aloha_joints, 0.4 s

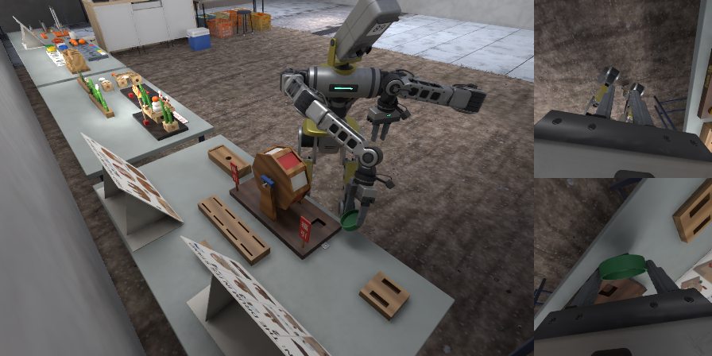R joints 98 -11 -124 45 -82 66 -46, 611 12 89, 36 -16 -92, 92 25 32, 78. L joints 96 43 -76 131 106 -100 -70, 300 130 211, 0 0 -100, 34 -94 0, 29. Torso joints 357. Base. Camera 1300 -206 800, -77 -8 -63, -9 100 -1
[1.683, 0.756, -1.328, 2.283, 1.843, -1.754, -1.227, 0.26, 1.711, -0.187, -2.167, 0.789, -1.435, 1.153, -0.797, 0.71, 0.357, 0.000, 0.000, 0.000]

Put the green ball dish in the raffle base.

[1.684, 0.754, -1.324, 2.281, 1.846, -1.757, -1.226, 0.26, 1.599, -0.238, -2.113, 0.723, -1.807, 1.495, -1.029, 0.63, 0.356, 0.000, 0.000, 0.000]
